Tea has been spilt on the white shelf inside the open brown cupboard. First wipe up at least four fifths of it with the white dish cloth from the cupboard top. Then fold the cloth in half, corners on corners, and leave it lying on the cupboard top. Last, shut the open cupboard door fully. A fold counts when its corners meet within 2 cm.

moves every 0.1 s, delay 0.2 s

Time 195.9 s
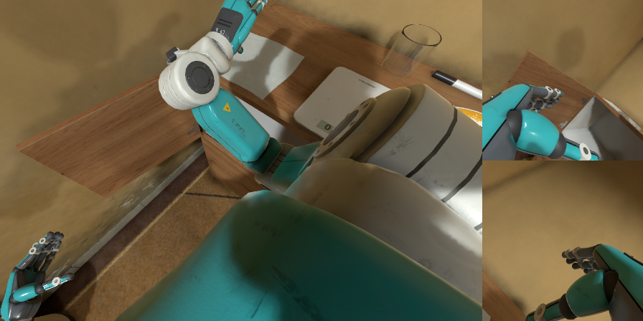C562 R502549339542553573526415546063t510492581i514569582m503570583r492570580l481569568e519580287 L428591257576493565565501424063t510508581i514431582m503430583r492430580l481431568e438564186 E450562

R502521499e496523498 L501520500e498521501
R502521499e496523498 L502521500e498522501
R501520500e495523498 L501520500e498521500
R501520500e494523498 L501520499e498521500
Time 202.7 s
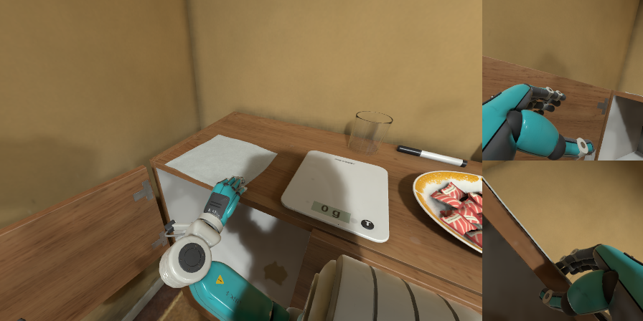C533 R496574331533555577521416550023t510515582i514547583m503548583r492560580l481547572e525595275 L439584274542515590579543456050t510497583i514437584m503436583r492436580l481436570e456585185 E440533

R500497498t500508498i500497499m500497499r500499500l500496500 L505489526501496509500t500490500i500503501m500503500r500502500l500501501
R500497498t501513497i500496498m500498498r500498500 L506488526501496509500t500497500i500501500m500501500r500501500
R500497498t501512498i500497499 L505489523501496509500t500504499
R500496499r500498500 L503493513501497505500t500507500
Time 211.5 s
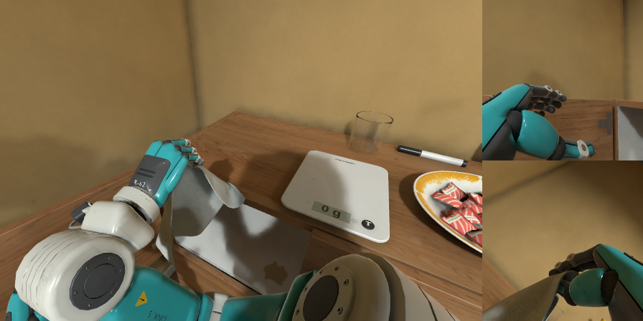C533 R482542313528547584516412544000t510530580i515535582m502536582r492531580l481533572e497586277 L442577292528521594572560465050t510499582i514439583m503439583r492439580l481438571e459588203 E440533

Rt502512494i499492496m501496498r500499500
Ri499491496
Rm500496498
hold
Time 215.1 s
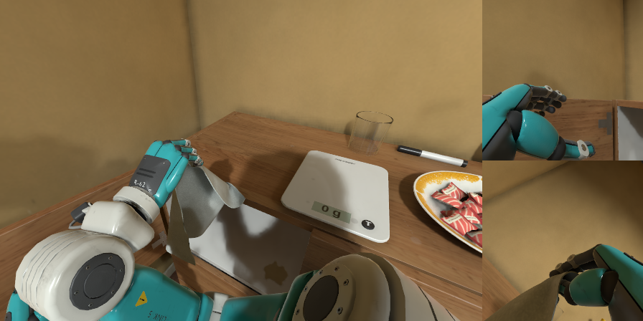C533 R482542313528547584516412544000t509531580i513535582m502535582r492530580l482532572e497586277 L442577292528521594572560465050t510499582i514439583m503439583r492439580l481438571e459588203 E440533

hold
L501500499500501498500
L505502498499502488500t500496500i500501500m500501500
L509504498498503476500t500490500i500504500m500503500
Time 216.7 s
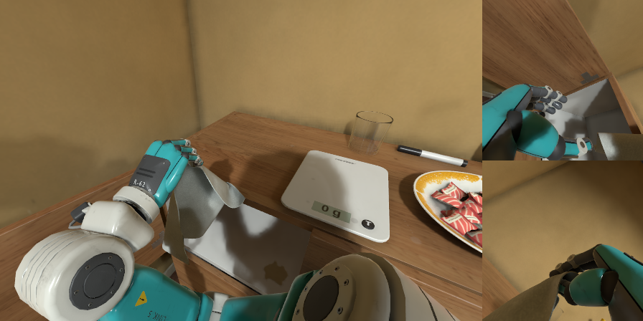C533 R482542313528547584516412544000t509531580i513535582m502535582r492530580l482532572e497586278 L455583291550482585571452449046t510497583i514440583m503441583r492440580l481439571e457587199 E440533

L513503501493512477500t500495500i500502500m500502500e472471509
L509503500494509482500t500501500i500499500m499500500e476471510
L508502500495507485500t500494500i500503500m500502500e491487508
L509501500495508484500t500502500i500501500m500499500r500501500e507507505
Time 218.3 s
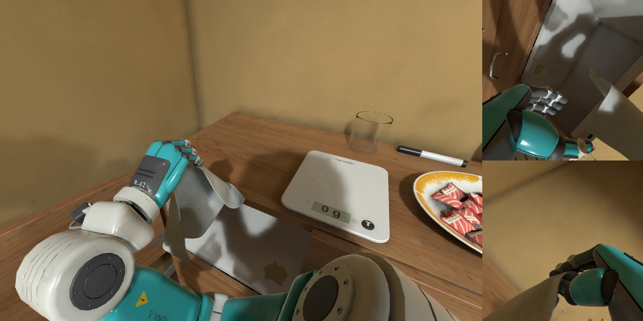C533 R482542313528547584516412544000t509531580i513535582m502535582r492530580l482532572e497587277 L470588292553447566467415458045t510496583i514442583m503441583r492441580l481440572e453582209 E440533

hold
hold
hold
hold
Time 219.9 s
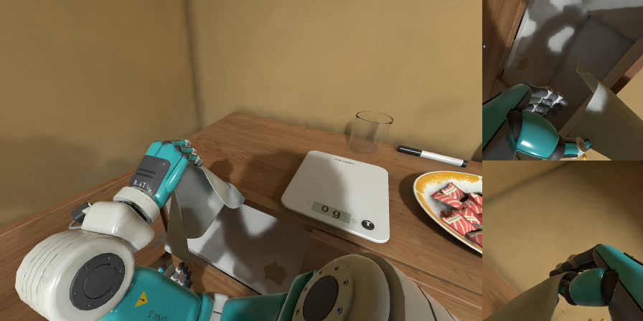C533 R482542313528547584516412544000t509531580i513535582m502535582r492530580l482532572e497587277 L475585298547437562462422450038t510494582i514446582m503446583r492446580l482445572e459584214 E440533

L505490504t500497500i500501500m500501500
L504490502t500491499i500504499m500503499r500504500l500503500
L502489501t500499500i500501500m500501500
L501489500t500493499i500505500m500502500r500504500l500504500
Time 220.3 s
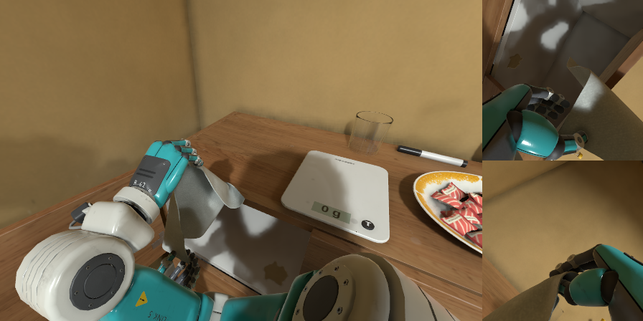C533 R482542313528547584516412544000t509531580i513535582m502535582r492530580l482532572e497587277 L478581302546436561462423448029t510488582i514450583m503449583r492449580l482448572e460584217 E440533

L501491499t500499501m500504501
L502494499t500497500i500504500m500505500r500505500l500505500
L502498500t500498500i500504500m500505500
Li500501500m500501500r500505500l500505500
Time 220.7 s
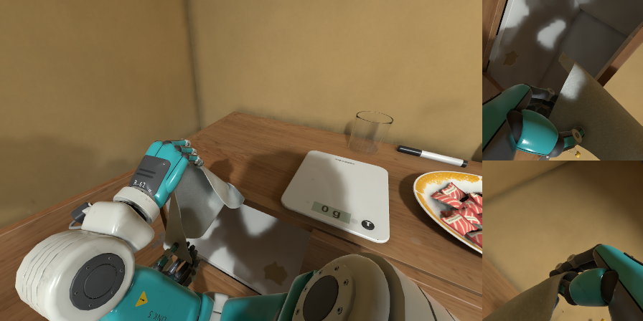C533 R482542313528547584516412544000t509531580i513535582m502535582r492530580l482532572e497587277 L478577302546436561462423448020t510483582i514454583m503451583r492454580l481452572e458582218 E440533

L501501500t501492498i500503499m500501499
L501501500t500497500i500504500m500505500r500505500l500505500
L502501500m500505500
L502501500t499500501r500505500l501505500
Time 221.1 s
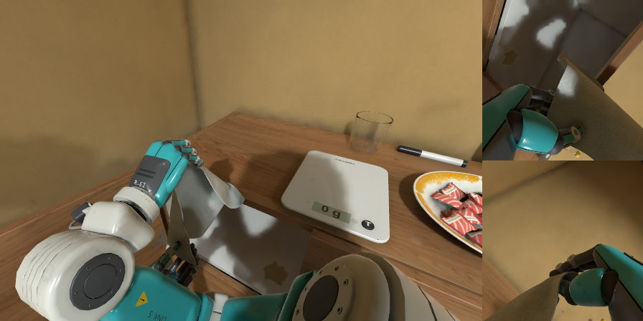C533 R482542313528547584516412544000t509531580i513535582m502535582r492530580l482532572e497587277 L478577303546436561462423448014t510480581i514457582m503455583r492459580l481457572e459582218 E440533

L501501499t500498501i500504500m500505500r500505500l501505500
L501501499t500497500i500504500m500505500r500505500l500505500
Lt500496500i500504500m500505500r500505500l500505500
Lt500495500i500505500m500505500r500505500l500505500
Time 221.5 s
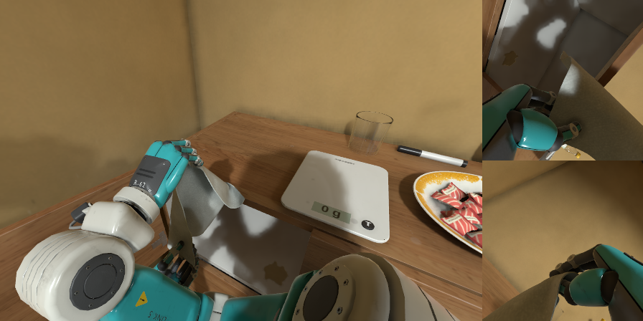C533 R482542313528547584516412544000t509531580i513535582m502535582r492530580l482532572e497587277 L479578303546436561462423448007t510478582i514461583m503460583r492464580l482463572e459582219 E440533

Li500505500m500505500r500505500l501504500
Lt500495500i500505499m500505500l501503500
Lt500494500i500506498m500506500
Lt500493499
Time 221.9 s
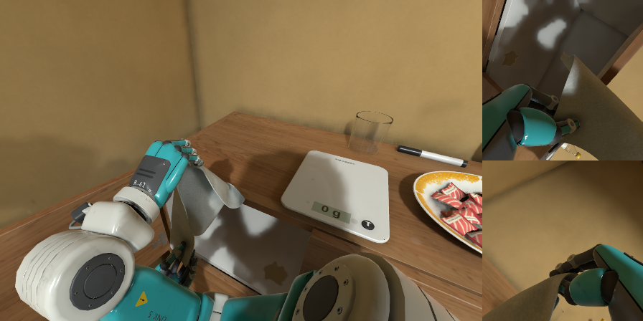C533 R482542313528547584516412544000t509531580i513535582m502535582r492530580l482532572e497587277 L479578303546436561462423448000t510474583i514465583m503467583r492470581l482468572e460583219 E440533

Lt500492498
Lt500488496m501504497
Lt501481493i499508496m501505496
Lt502475489i498512495m501507496
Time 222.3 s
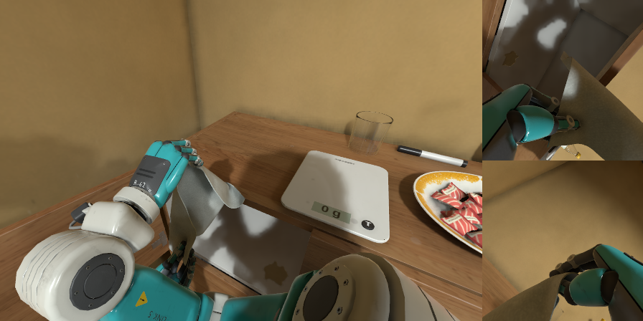C533 R482542313528547584516412544000t509531580i513535582m502535582r492530580l482532572e497587277 L479578303546436561462423448000t510474583i515467583m502470584r492472580l482470572e460583219 E440533

hold
L500499498
hold
Lm500506496
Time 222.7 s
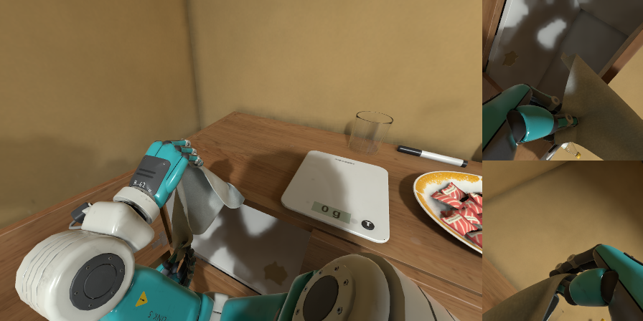C533 R482542313528547584516412544000t509531580i513535582m502535582r492530580l482532572e497587277 L479578303546436561462423448000t511471583i515465583m503471583r492472580l482470572e460583219 E440533

hold
hold
hold
hold
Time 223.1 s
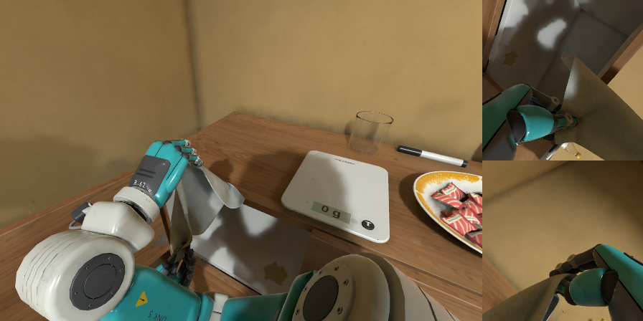C533 R482542313528547584516412544000t509531580i513535582m502535582r492530580l482532572e497587277 L479578303546436561462423448000t511471583i515465583m503471583r492472580l482470572e460583219 E440533

hold
hold
hold
hold
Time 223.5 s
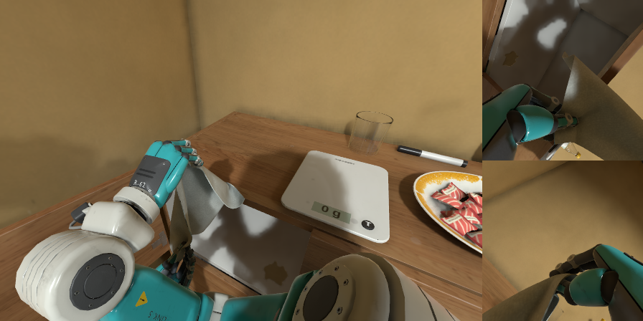C533 R482542313528547584516412544000t509531580i513535582m502535582r492530580l482532572e497587277 L479578303546436561462423448000t511471583i514465583m503471583r492472580l482470572e460583219 E440533

hold
hold
hold
hold
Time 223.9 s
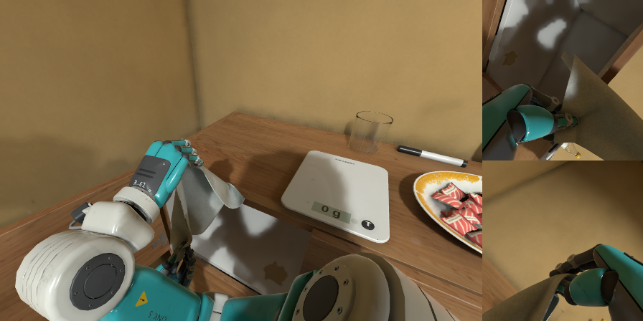C533 R482542313528547584516412544000t509531580i513535582m502535582r492530580l482532572e497587277 L479578303546436561462423448000t511471583i514465583m503471583r492472580l482470572e460583219 E440533

hold
hold
hold
hold
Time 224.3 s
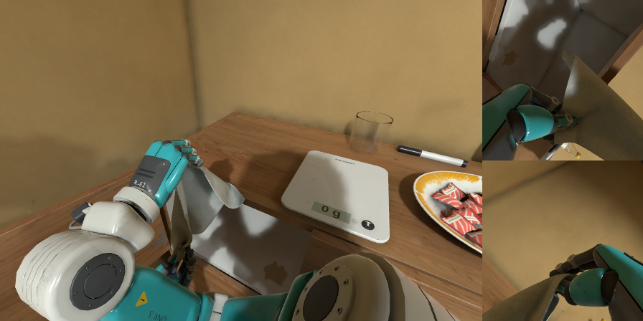C533 R482542313528547584516412544000t509531580i513535582m502535582r492530580l482532572e497587277 L479578303546436561462423448000t511471583i514465583m503471583r492472580l482470572e460583219 E440533

hold
hold
hold
hold
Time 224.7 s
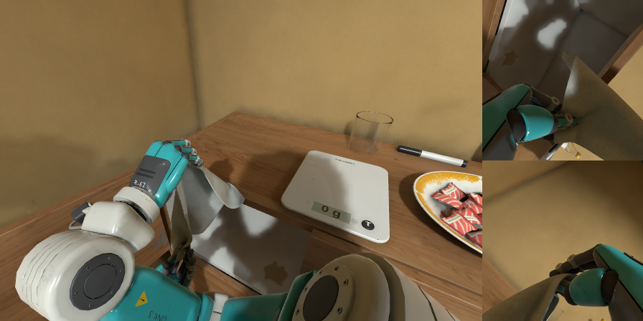C533 R482542313528547584516412544000t509531580i513535582m502535582r492530580l482532572e497587277 L479578303546436561462423448000t511471583i514465583m503471583r492472580l482470572e460583219 E440533

hold
hold
hold
hold
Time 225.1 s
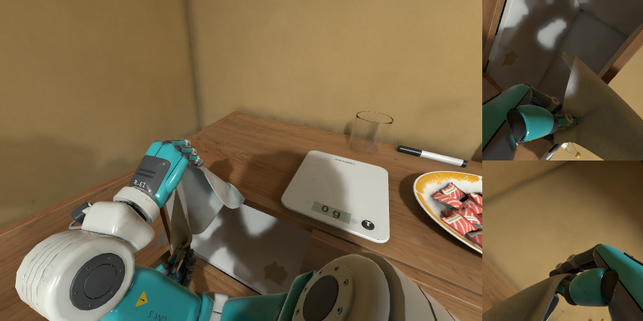C533 R482542313528547584516412544000t509531580i513535582m502535582r492530580l482532572e497587277 L479578303546436561462423448000t511471583i514465583m503471583r492472580l482470572e460583219 E440533

hold
hold
hold
hold
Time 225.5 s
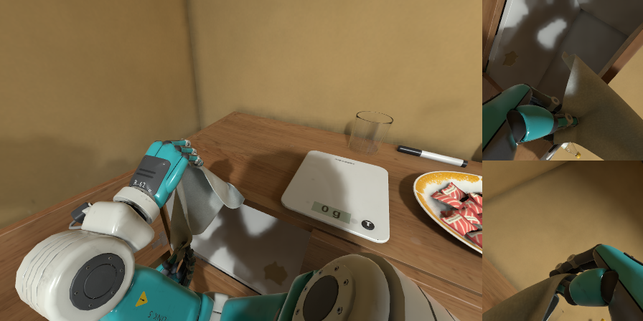C533 R482542313528547584516412544000t509531580i513535582m502535582r492530580l482532572e497587277 L479578303546436561462423448000t511471583i514465583m503471583r492472580l482470572e460583219 E440533

hold
hold
hold
hold
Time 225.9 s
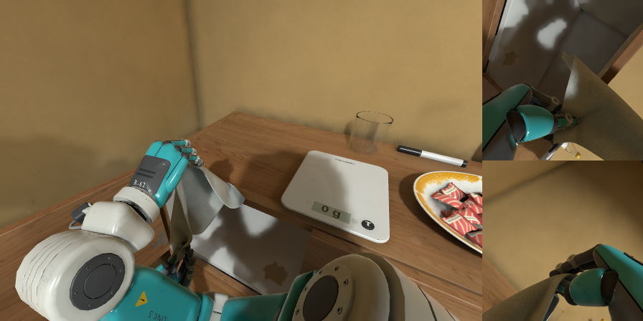C533 R482542313528547584516412544000t509531580i513535582m502535582r492530580l482532572e497587277 L479578303546436561462423448000t511471583i514465583m503471583r492472580l482470572e460583219 E440533

hold
hold
hold
hold
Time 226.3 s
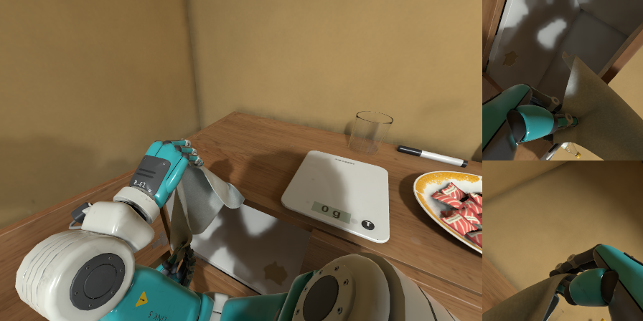C533 R482542313528547584516412544000t509531580i513535582m502535582r492530580l482532572e497587277 L479578303546436561462423448000t511471583i514465583m503471583r492472580l482470572e460583219 E440533

hold
hold
hold
hold
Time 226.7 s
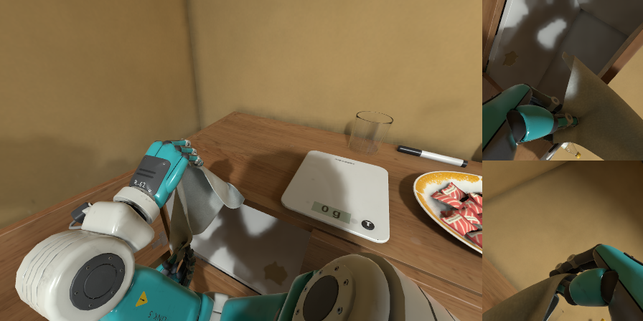C533 R482542313528547584516412544000t509531580i513535582m502535582r492530580l482532572e497587277 L479578303546436561462423448000t511471583i514465583m503471583r492472580l482470572e460583219 E440533

hold
hold
hold
hold
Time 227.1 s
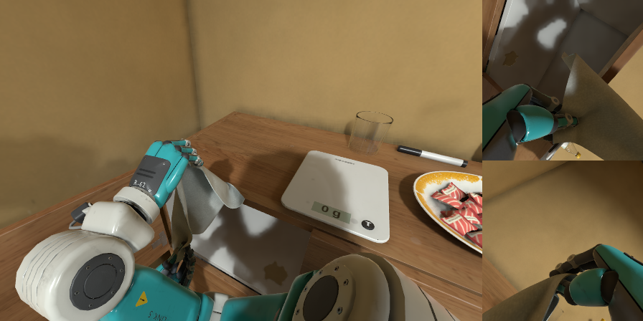C533 R482542313528547584516412544000t509531580i513535582m502535582r492530580l482532572e497587277 L479578303546436561462423448000t511471583i514465583m503471583r492472580l482470572e460583219 E440533

R501500499 L499498499
R504506502498503501500 L488498504499498501500
R508512506496506503500 L477497509498495503500e490488509
R510515507495507504500 L473496511498494503500e487484510
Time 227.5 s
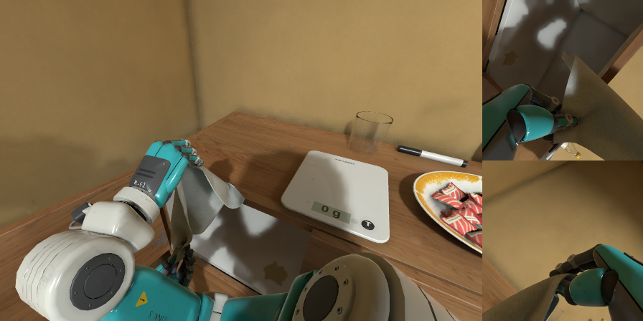C533 R482542313528547584516412544000t509531580i513535582m502535582r492530580l482532572e497587277 L479578303546436561462423448000t511471583i514465583m503471583r492472580l482470572e459582219 E440533

R511516507494507504500 L473495511498494503500e488483510
R511518508494507505500 L476493510498494504500e492485509
R512521509494507505500 L479491508497493505500
R512524509493508505500t503512494 L483488507497493504500
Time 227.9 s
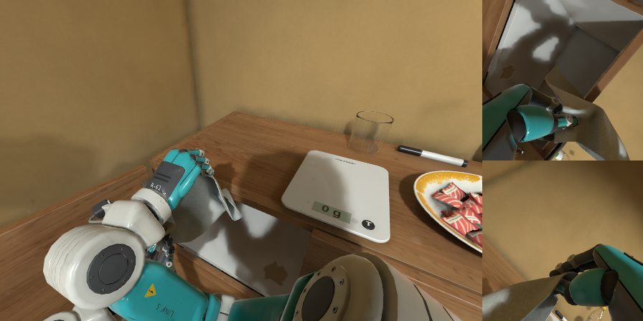C533 R486548316533554577524416549000t509531580i513535582m502535582r492530580l482532572e500588277 L468577308544440567469420448000t511471583i514465583m503471583r492472580l482470572e455577222 E440533

R512527509493509506500 L487486506497493504500
R513528509493509506500 L489485505497493505500
R512526509493508506500 L490486504497493505500
R508516505 L494490502498495503500
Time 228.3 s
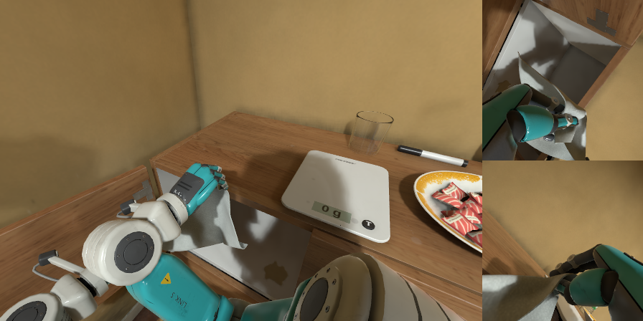C533 R491559320537564567536424553000t509531580i513535582m502535582r492530580l482532572e504591276 L460573312540445573479416449000t511471583i514465583m503471583r492472580l482470572e451571224 E440533

R503506501498502501500
hold
hold
hold
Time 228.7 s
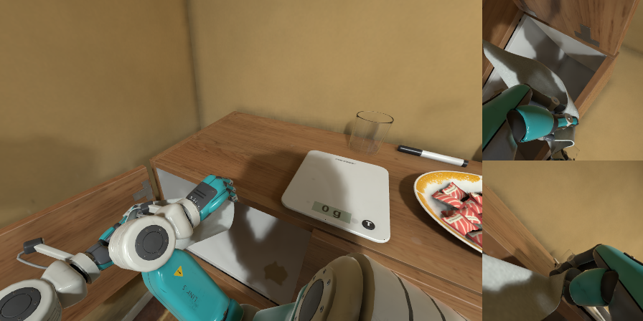C533 R494567323539571559544430555000t509531580i513535582m502535582r492530580l482532572e507592274 L457569314538450578486414451000t510471583i514465583m503471583r492472580l482470572e448566224 E440533

hold
hold
hold
hold
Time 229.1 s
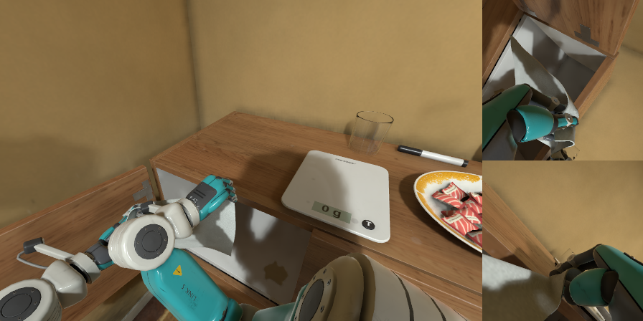C533 R494567323539571559545430555000t509531580i513535582m502535582r492530580l482532572e507592274 L457569314538450578486414451000t511471583i514465583m503471583r492472580l482470572e448566224 E440533

hold
hold
hold
hold
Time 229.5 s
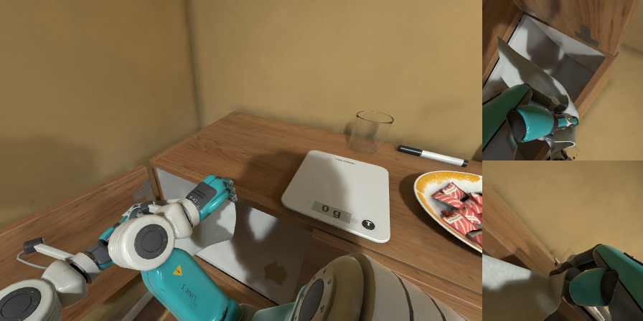C533 R494567323539571559545430555000t509531580i513535582m502535582r492530580l482532572e507592274 L457569314538450578486414451000t510471583i514465583m503471583r492472580l482470572e448566224 E440533

hold
hold
hold
hold
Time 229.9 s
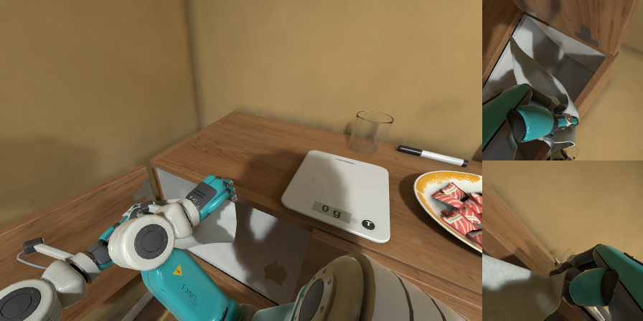C533 R494567323539571559545430555000t509531580i513535582m502535582r492530580l482532572e507592274 L457569314538450578486414451000t510471583i514465583m503471583r492472580l482470572e448566224 E440533

hold
hold
hold
hold
